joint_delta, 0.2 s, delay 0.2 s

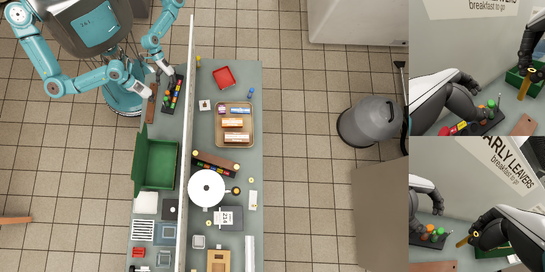R joints 58 16 -61 96 29 -79 48, 524 -3 235, 4 7 -100, 95 30 6, 4, tips 16 35 124, 25 53 126, 6 55 125. L joints 33 33 -55 116 5 -75 105, 489 100 176, 28 -49 -83, -86 -52 1, 43, tips 15 -18 125, 24 -76 126, 7 -75 125. Torso joints 410. Base. Camera 1091 -103 1504, -20 15 -97, 60 80 0

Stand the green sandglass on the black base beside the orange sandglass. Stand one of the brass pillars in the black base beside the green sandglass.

R527430490382526577423496t503513496i497491496m500495498 L401729544664572635494499t500500500i500500500m500501500 T499 B500500500
